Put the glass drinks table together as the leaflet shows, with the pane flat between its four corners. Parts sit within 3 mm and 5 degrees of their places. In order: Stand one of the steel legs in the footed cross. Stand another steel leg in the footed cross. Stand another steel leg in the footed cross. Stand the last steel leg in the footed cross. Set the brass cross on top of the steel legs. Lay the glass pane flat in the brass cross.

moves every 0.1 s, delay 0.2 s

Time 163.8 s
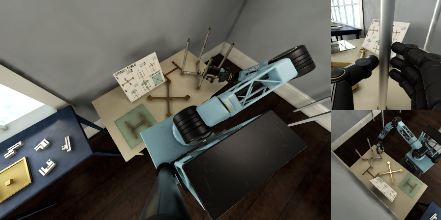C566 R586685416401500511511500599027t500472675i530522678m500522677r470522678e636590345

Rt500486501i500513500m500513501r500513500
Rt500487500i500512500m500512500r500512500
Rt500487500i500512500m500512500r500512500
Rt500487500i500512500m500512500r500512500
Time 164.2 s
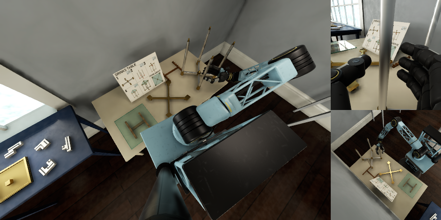C566 R586685416401500511511500599060t500456676i530539678m500539678r470539678e636590345

Rt500487500i500512500m500512500r500512500
Rt500487500i500512500m500512500r500512500
Rt500489500i500511500m500511500r500511500
Rt500494500
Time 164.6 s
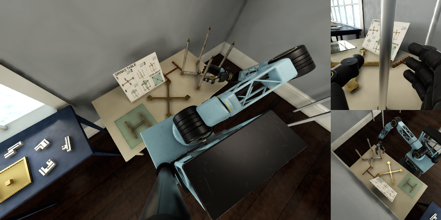C566 R586685416401500511511500599088t500442676i530553678m500553678r470553678e636590345

R501500500t500498500
R513500499t500501500
R527499497
R532496495499501498500
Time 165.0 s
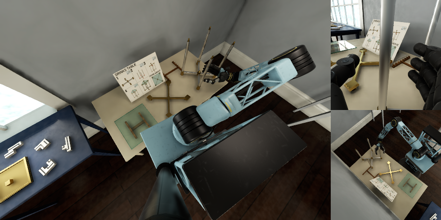C566 R588685416401500511511500599100t500436676i530560678m500560678r470560678e636590345

R527492496499501496500
R514484497499502493500
R502477498499503489500
R490471498498504487500e486445484
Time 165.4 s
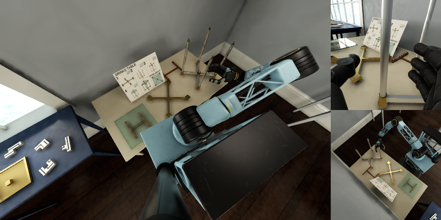C566 R599682415401505513513500599100t500437676i530560678m500560678r470560678e637587341

R483469499498504486500e480441484
R480469500497504485500e473439487
R479468501497503485500
R478467500497503485500
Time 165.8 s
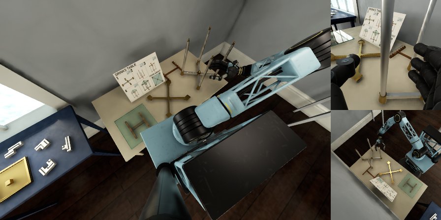C566 R593670415405524518519500598100t500437676i530560678m500560678r470560678e628563336

R479468500497504486500
R479468500497504486500
R479469500497504485500
R479469500496503485500
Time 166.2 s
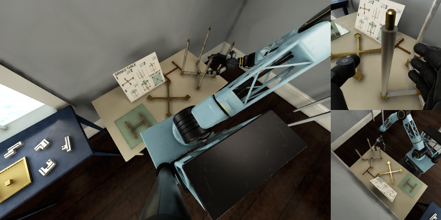C566 R585657415413544522524500597100t500437676i530560678m500560678r470560678e612539331

R478469500496503486500
R477470501496504486500
R475472502495505485500
R472475502495505484500
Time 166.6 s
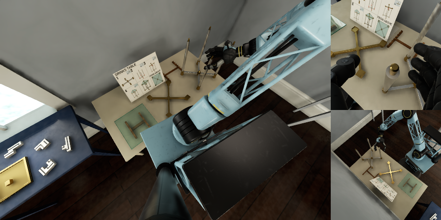C566 R576646415425562523530500595100t500437676i530560678m500560678r470560678e591520326

R469481504494506483500
R467488504493507483500
R465493505493507483500
R465497505493507483500
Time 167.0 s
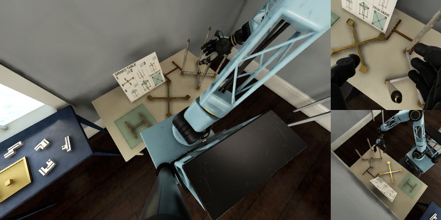C566 R564638416444580523538500592100t500437676i530560678m500560678r470560678e567507320

R466498506493507484500
R466500505492507485500
R466503503492507485500
R467509500492507486500
